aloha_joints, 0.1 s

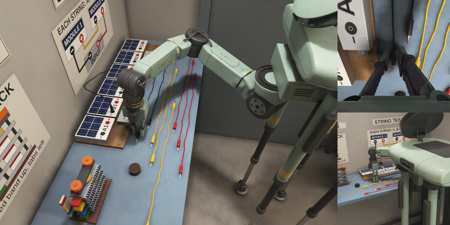R joints 43 103 -82 105 -76 94 155, 696 90 28, 0 0 -100, -100 3 0, 20. Torso joints 574. Camera 499 699 806, 8 -67 -74, -99 -12 -1
[0.756, 1.797, -1.428, 1.838, -1.319, 1.647, 2.711, 0.17, 0.574]

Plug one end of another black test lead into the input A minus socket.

[0.758, 1.788, -1.441, 1.845, -1.331, 1.635, 2.712, 0.17, 0.574]
